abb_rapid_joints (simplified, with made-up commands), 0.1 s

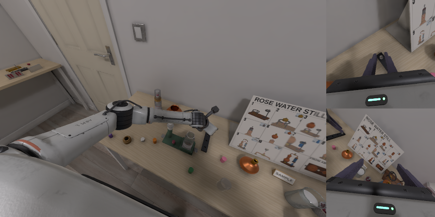R joints -26 34 76 132 -100 88 -43, 336 -514 1056, 83 1 -55, 28 -87 41, 128. L joints 64 5 -92 68 36 -42 -133, 605 -113 793, 55 -40 -73, -59 -81 0, 29. Torso joints 370. Base. Head 20 46. Camera 146 27 1341, 66 23 -72, 33 -94 0
T_ROB_R: MoveAbsJ [-25.6,33.7,76.1,132.0,-100.4,87.5,-43.1], v10, fine, tool0;
T_ROB_R: g_MoveTo 128.0;
T_ROB_L: MoveAbsJ [63.7,5.3,-91.6,68.3,36.2,-42.1,-133.3], v10, fine, tool0;
T_ROB_L: g_MoveTo 28.9;
Set_torso [370.0];
Set_base [0.0,0.0,0.0];
Set_head [19.5,45.7];

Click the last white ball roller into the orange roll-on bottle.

T_ROB_L: MoveAbsJ [62.9,3.3,-92.0,63.9,36.7,-39.7,-134.6], v200, fine, tool0;
Set_base [0.1,0.0,0.0];
